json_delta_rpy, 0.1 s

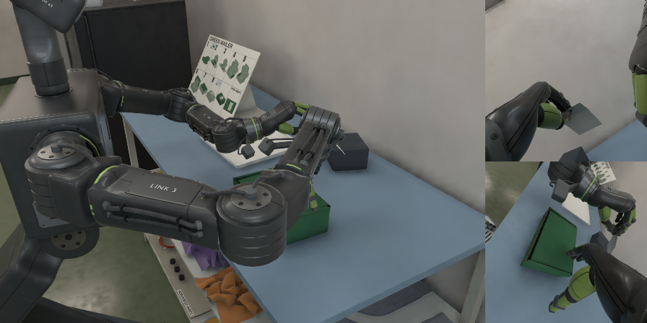R 509 -110 910, 10 -10 -99, 12 99 -9, 96, tips 15 -12 123, 21 105 124, 4 106 125, -13 107 121, -28 104 102. L 596 54 992, 89 -6 -44, -44 3 -90, 0, tips 15 -43 123, 21 -54 125, 5 -55 125, -13 -52 121, -28 -52 109. Base. Camera 171 -850 1437, 22 85 -48, 96 -27 -3

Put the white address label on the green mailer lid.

{"left": {"position": {"x": -13.1, "y": -18.2, "z": 4.8}, "rotation": {"roll": -0.1, "pitch": -0.6, "yaw": 1.1}}}
